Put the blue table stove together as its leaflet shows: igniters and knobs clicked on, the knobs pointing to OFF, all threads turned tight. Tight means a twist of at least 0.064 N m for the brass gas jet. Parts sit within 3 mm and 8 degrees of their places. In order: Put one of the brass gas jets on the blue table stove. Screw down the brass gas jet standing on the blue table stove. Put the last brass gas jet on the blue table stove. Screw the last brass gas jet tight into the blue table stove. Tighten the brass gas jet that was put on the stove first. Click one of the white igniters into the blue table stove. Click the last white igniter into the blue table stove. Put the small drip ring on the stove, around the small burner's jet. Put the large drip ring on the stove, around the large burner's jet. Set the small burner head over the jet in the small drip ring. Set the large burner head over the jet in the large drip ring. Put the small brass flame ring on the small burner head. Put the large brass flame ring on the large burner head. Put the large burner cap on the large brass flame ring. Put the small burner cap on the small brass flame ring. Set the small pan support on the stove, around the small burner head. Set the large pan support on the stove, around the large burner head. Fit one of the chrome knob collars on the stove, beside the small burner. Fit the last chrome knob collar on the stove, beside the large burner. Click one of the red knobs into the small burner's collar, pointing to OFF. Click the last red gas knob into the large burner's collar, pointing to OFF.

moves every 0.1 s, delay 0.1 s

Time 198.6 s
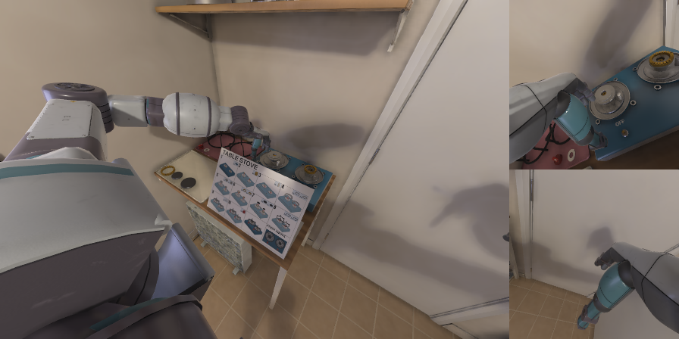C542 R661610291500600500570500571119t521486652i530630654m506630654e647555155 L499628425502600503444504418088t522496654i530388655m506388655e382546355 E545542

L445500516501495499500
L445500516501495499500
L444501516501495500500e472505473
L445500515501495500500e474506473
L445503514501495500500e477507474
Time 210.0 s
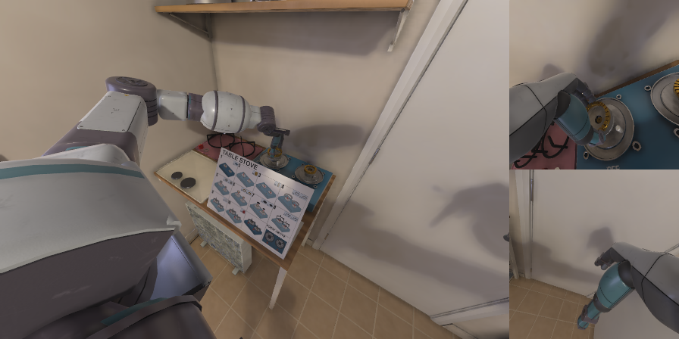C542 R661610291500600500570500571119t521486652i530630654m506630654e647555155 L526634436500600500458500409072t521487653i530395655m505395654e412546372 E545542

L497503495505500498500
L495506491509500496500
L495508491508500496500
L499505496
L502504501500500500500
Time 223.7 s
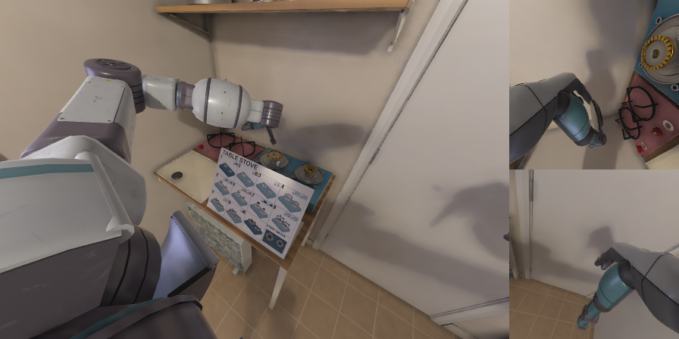C542 R661610291500600500570500571119t521486652i530630654m506630654e647555155 L497599441431554548442500418051t521491653i521395654m509444578e407535370 E545542

L559506493500487501500e581493521
L556513493500488500500e578500515
L546527495500489500500e569510510
L533540497500490500500e557518506
L519550498500492500500e542524503
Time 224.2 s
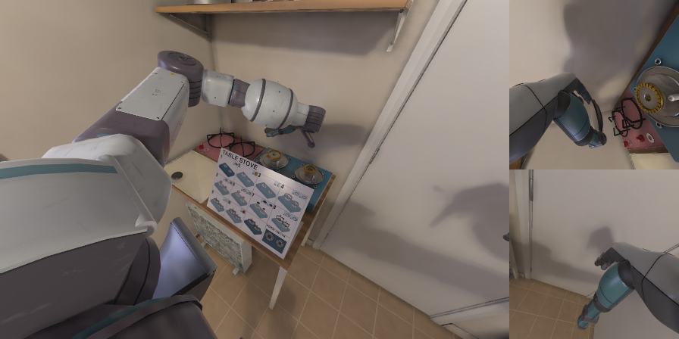C542 R661610292500600500570500571119t521486652i530630654m506630654e647555156 L523606438422554532461499408051t521491653i521395654m509444578e446533380 E545542

L509552499e526525502
L503544500e514521500
L499539499e509518500
L499528499
L500522499
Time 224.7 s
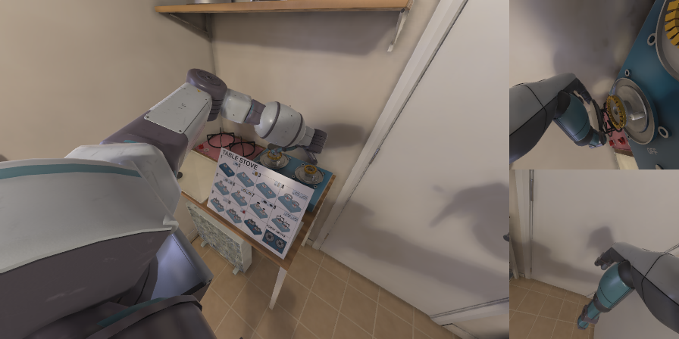C542 R661610291500600500570499571119t521486652i530630654m506630654e647555155 L527629437420553528466499406051t521491653i521395654m509444578e461544380 E545542

L500514500
L500506500
hold
hold
hold
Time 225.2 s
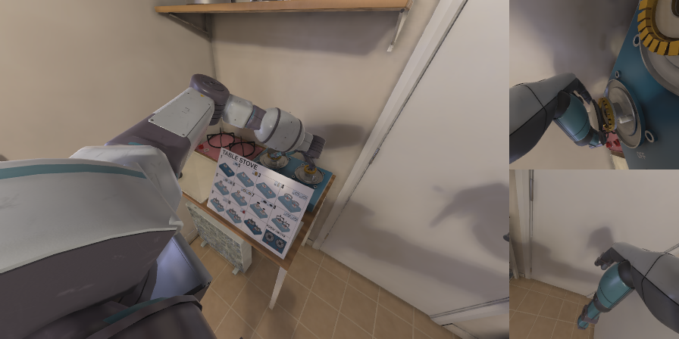C542 R661610291500600500570500571119t521486652i530630654m506630654e647555155 L526634437420554528466499406051t521491653i521395654m509444578e462548380 E545542

hold
L501499500499500499500
L502499500497500494500
L502500499495500490500
L501503499496500491500
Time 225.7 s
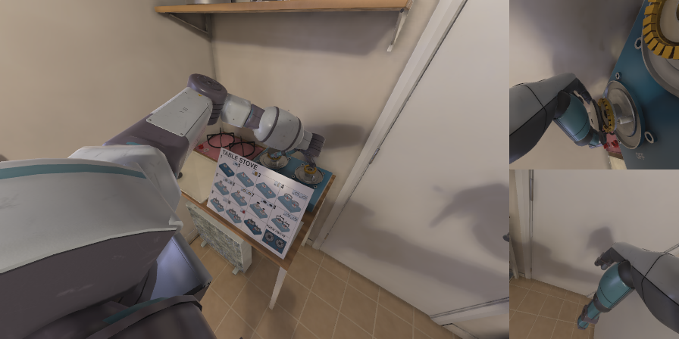C542 R661610291500600500570500571119t521486652i530630654m506630654e647555155 L527634437424560526466498406051t521491653i521395654m509444578e458547381 E545542

L500506499
L498505501500500500500
L498503502
L496501502501500502500
L496501501501500503500
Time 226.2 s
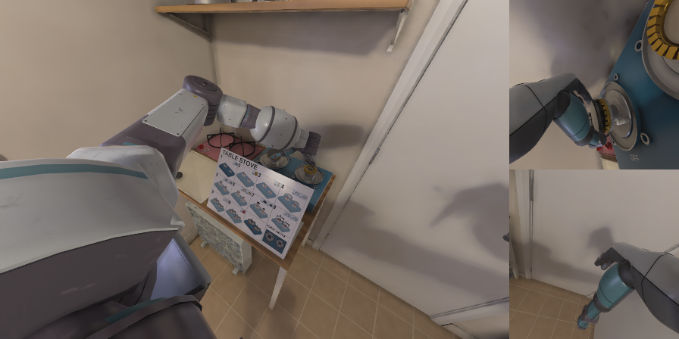C542 R661610291500600500570500571119t521486652i530630654m506630654e647555155 L526636437426562526466498406051t521491653i521395654m509444578e456548380 E545542

L497502500502500504500
L500503499502500505500e511499500
L502504499502500505500
L502503500501500505500
L502502500
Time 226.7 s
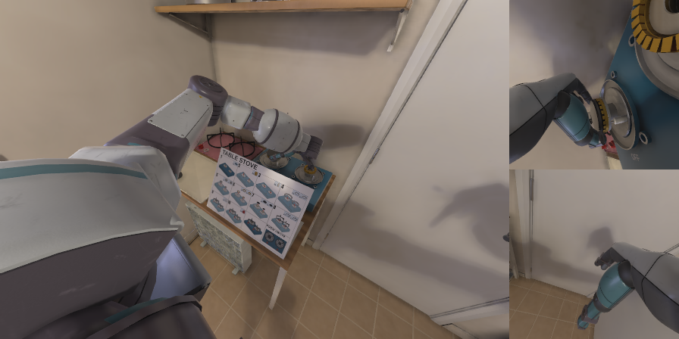C542 R661610291500600500570500571119t521486652i530630654m506630654e647555155 L526638437422556527466498406051t521491653i521395654m509444578e460548380 E545542

L501501500
hold
Lt499485499i502515500
hold
hold
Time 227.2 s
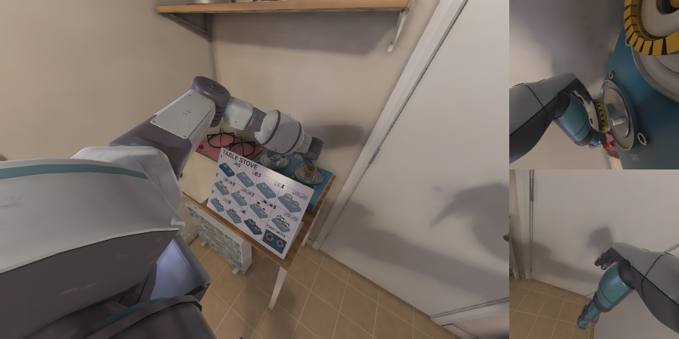C542 R661610291500600500570500571119t521486652i530630654m506630654e647555155 L526638437421555527466498406051t521491653i522395655m509444578e462549380 E545542

Lt500492500i501508500
L500501500t501500500i499500500
Lt501501500
L500500500t500501500i500499500
hold
Lt500501500i501499500
Lt500505500i500495500m500500501
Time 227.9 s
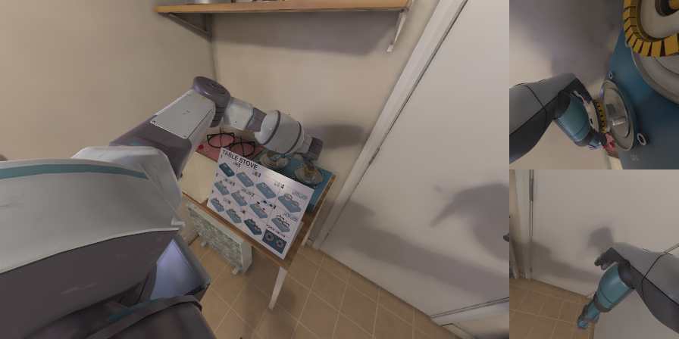C542 R661610291500600500570500571119t521486652i530630654m506630654e647555155 L526638437421555527466498406054t521493653i522393655m509444578e462549380 E545542

Li500494500m500501507
Lt500502500i500496500m500502509
Lt500499500i500499500m500502509
Lm500500507
L500492500t501497500i500503500m500499506
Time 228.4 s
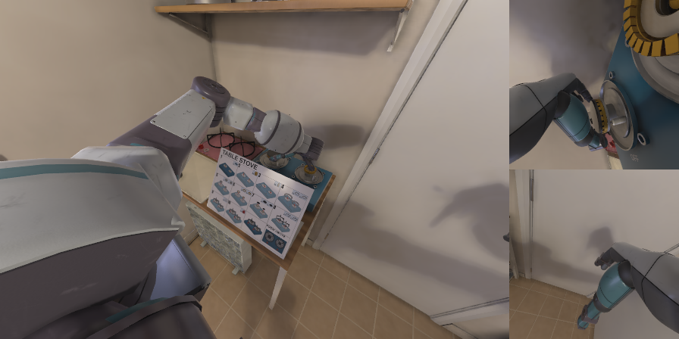C542 R661610291500600500570500571119t521486652i530630654m506630654e647555155 L526638437421555527466498406059t521497653i521388655m509447589e462549380 E545542

L500478500500501500500t501495500i500505500
L500461500500503500500t500495500i500505500e486479500
L500450499500505500500t500495500i500505500e481473500
L496445498501507500500t500495500i500505500e473471499
L488447498500508500500t500498500i500502500m500500499e464474498
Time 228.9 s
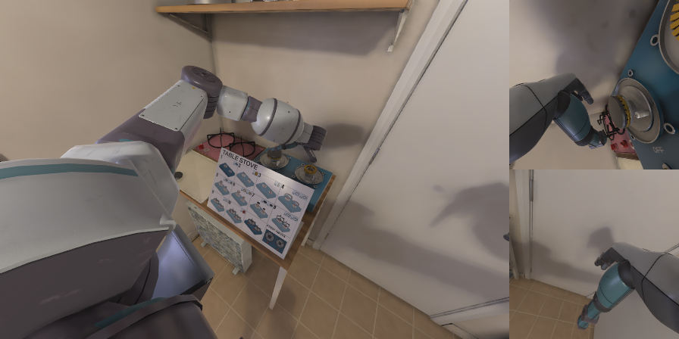C542 R661610292500600500570500571119t521486652i530630654m506630654e647555156 L526619437423555533460498409049t522489653i522395655m509446593e454540381 E545542

L475453500500508500500t500494500i500506500m500500498e452478496
L460464501500508500500t499500500i500501500m500500499e440485492
L447480500500509500500t500495500i500506500e430495488
L442489500500510500500t500501500i500498500m500500501e425501483
L440497499500510501500e425508478
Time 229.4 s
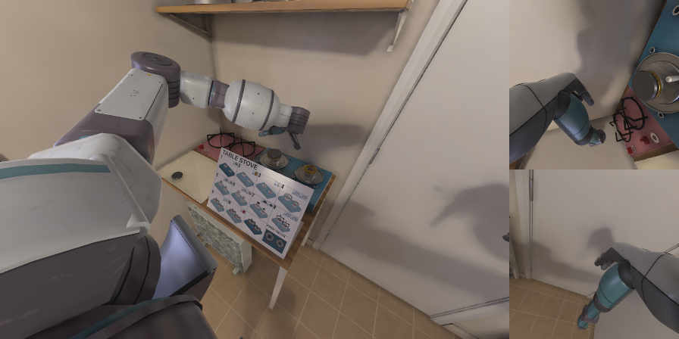C542 R661610291500600501570500571119t521486652i530630654m506630654e647555155 L510604437429555544447499415042t521485653i522400655m509446592e431533377 E545542

L440500499500510501500e423513472
L441499500500510500500
L440501499500510500500
L440501499501510500500
L440502499501511500500
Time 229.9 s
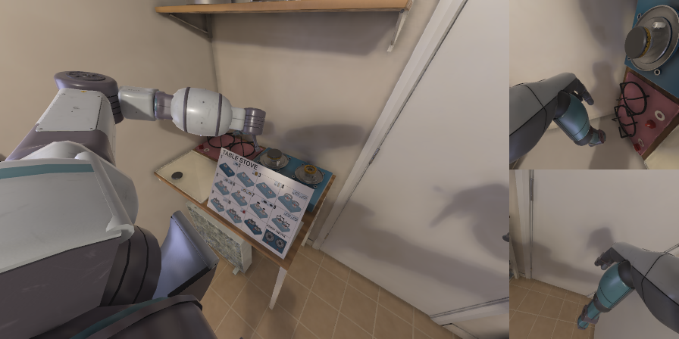C542 R661611291500600500570500571119t521486652i530630654m506630654e647555155 L480603437438555556432499427045t521487653i522397655m509446593e393540362 E545542

L440505498500511500500
L441510496500511500500e440530438
L443517494500512500500e447530435
L445522493501512500500e454525435
L447526492501511499500e461518437
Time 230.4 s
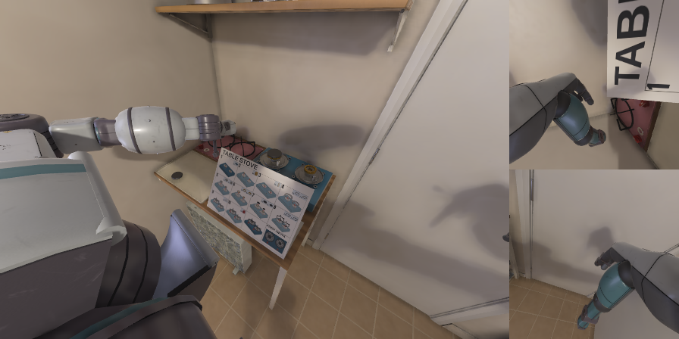C542 R661610291500600501570500571119t521486652i530630654m506630654e647555156 L450609435452554569418499443045t521487653i522397655m509446593e357556327 E545542

L448530490500511499500e468514440
L450532490500511500500
L450531490500511500500
L450533489500511500500
L450533489500511499500
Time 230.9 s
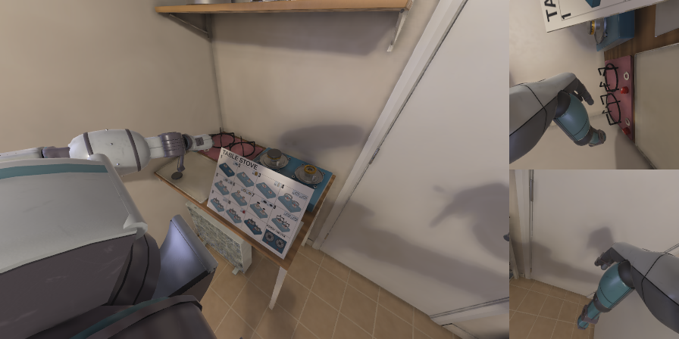C542 R661610291500600501570500571119t521486652i530630654m506630654e647555155 L425624429466554577409500460045t521487653i522397655m509446593e344559300 E545542

L451532489500510499500
L451532490500509500500
L451532490500509500500
L452533490500509500500
L456532491500508500500
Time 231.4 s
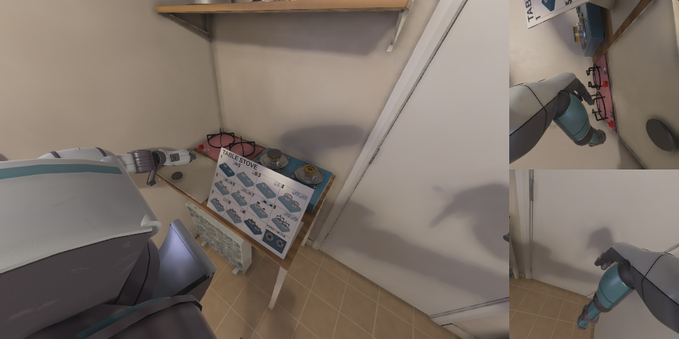C542 R661610291500600500570500571119t521486652i530630654m506630654e647555155 L403639425478553582403501474045t521487653i522397655m509446593e340559287 E545542

L463530492499506500500
L473527494499504500500
L484523497500502500500
L493517499500501500500
hold
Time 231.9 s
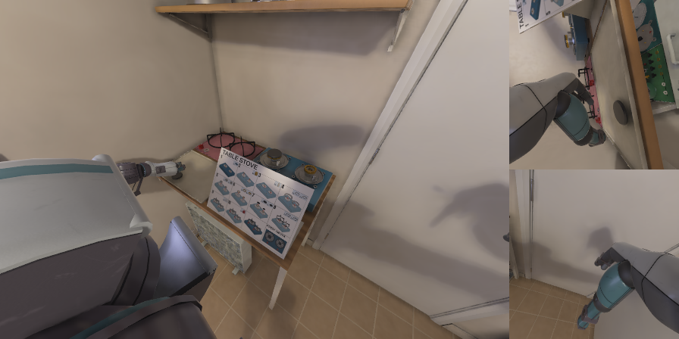C542 R661610291500600500570500571119t521486652i530630654m506630654e647555155 L389653421486553583402501482045t521487653i522397655m509446593e340564281 E545542

hold
hold
hold
L500511500
L500521500
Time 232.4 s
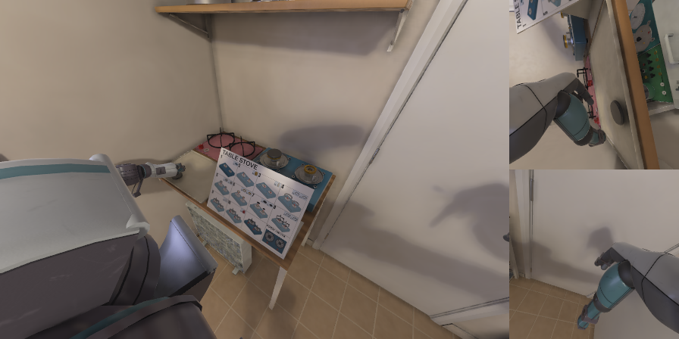C542 R661610291500600500570500571119t521486652i530630654m506630654e647555156 L389655422486553583402501483045t521487653i522397655m509446593e340566281 E545542

L500526500
L500523500
L500518499
L501512499
L504506500
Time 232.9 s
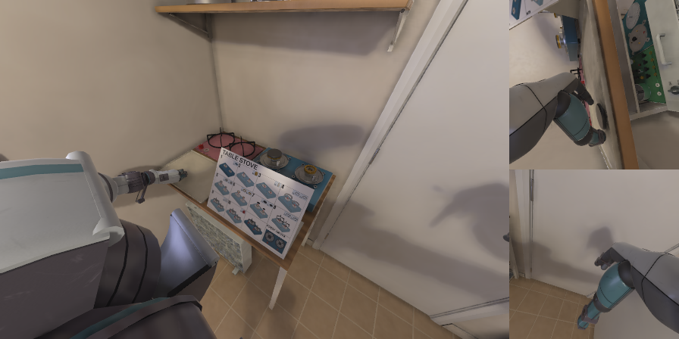C542 R661610291500600500570500571119t521486652i530630654m506630654e647555155 L389665421486553583402501482045t521487653i522397655m509446593e343574281 E545542

L507502501
L510500502
L512500502
L512500502
L510499502
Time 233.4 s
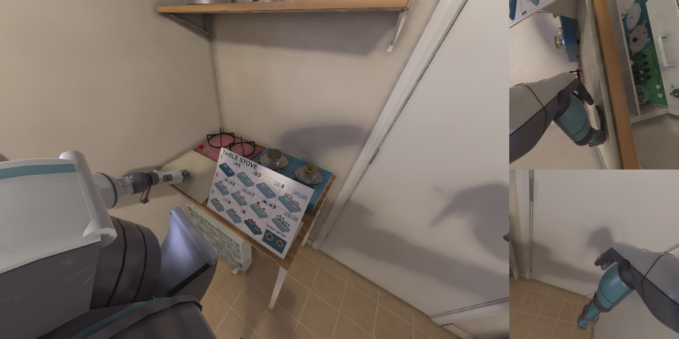C542 R661610291500600500570500571119t521486652i530630654m506630654e647555155 L393666422486553583402501482046t521487653i522397655m509446593e343576283 E545542

L505492501
L500485500
L497480500
L496481500
L496488500
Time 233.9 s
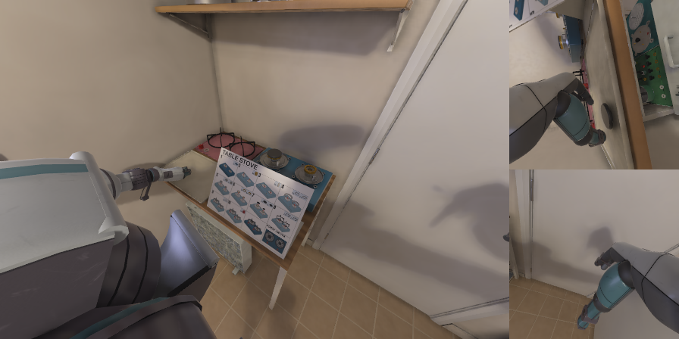C542 R661610291500600500570500571119t521486652i530630654m506630654e647555156 L394659423486554583402501482046t521487653i522397655m509446593e342570283 E545542

L498495500
hold
hold
hold
L499509500
L499518500
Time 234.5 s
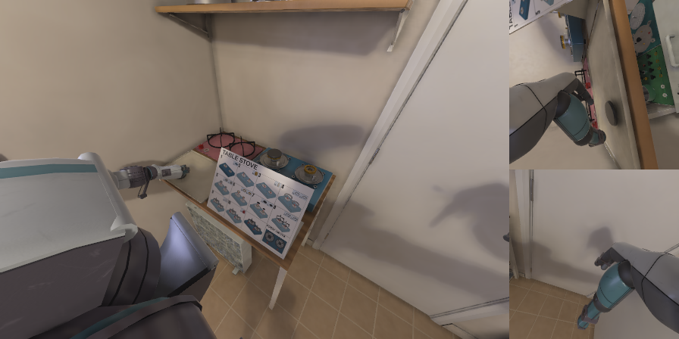C542 R661610291500600500570500571119t521486652i530630654m506630654e647555155 L394657422486554583402501482046t521487653i522397655m509446593e342569283 E545542

L499522501500500501500
L499519501
L500514500
L499510499
L500505499
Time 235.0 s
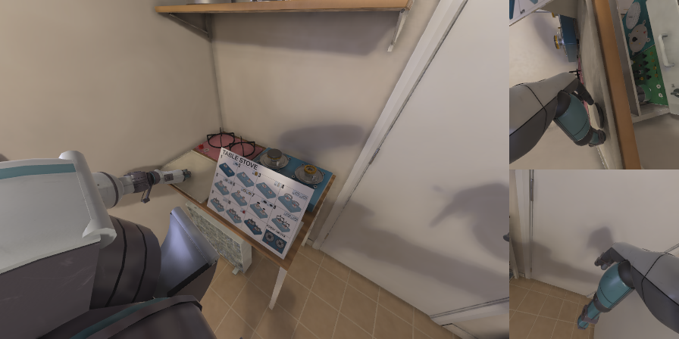C542 R661610291500600500570500571119t521486652i530630654m506630654e647555155 L394666423485553583402500482046t521487653i522397655m509446593e344576283 E545542

hold
hold
Lt500496500i500503500
Lt500493500i500507500
Lt500490500i500510500
Lt501498500i501502500
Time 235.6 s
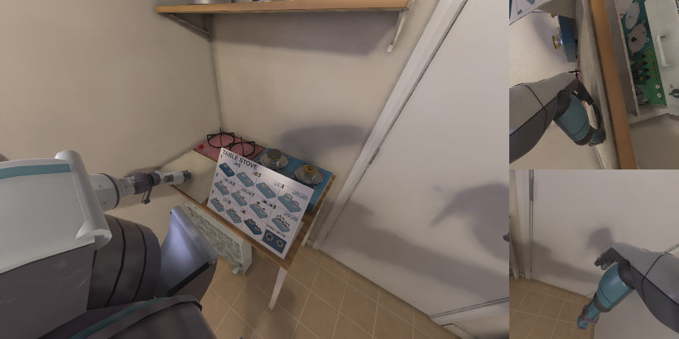C542 R661610291500600500570500571119t521486652i530630654m506630654e647555155 L393667423485553583402500482041t521484653i521400655m509446593e344577283 E545542

Lt501494499i501505499m500500498
Lt502489499i502511499m500501496
Lt501487499i501513499
Lt501486499i501515499m500500496
Lt501485498i502515498m500500496
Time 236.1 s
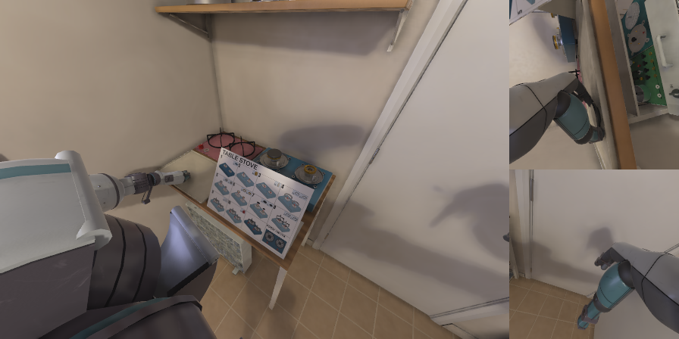C542 R661610291500600500570500571119t521486652i530630654m506630654e647555156 L393667423485553583402500483035t521480653i521404655m509446588e344577283 E545542

Lm500500496
Lm500500496
L500498501
L500487501m500500496
L500473500
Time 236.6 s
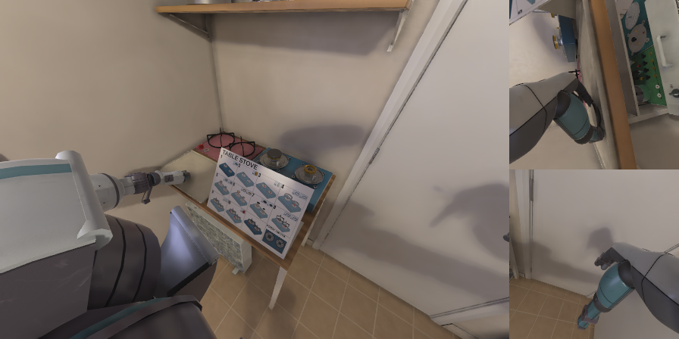C542 R661610291500600500570500571119t521486652i530630654m506630654e647555155 L393667423485553583402500482035t521480653i522404655m509446583e344577283 E545542

L501459500m500499497
L500451500500498500500
L501445500501497500500
L502444500501495500500
L506445501500495500500
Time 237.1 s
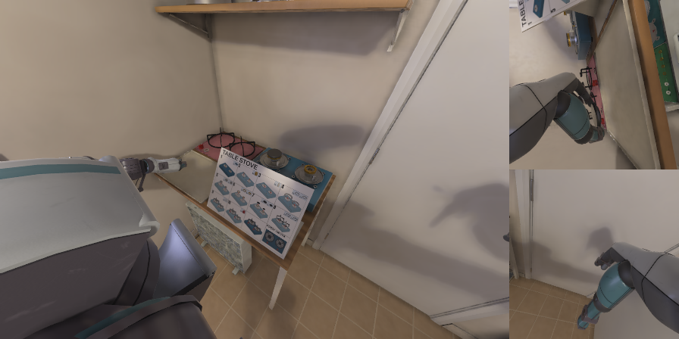C542 R661610291500600500570500571119t521486652i530630654m506630654e647555155 L393641423482553583402500479035t521480653i522404654m509445579e339556282 E545542

L513447502500495500500
L525452503501495500500
L536458503501494500500
L544466504501494500500
L549472504501494500500
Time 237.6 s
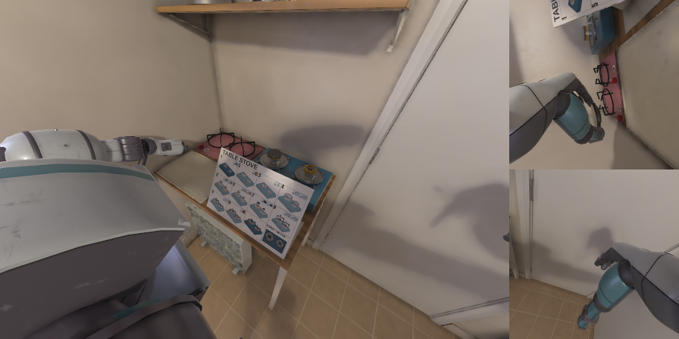C542 R661610291500600500570500571119t521486652i530630654m506630654e647555156 L404620423475554580405500470035t521480653i522404654m509445579e339543284 E545542

L551477504501494500500e506508525
L553479503500494500500e508510530
L553480503500494500500
L554480503500494500500
L554480504500494500500
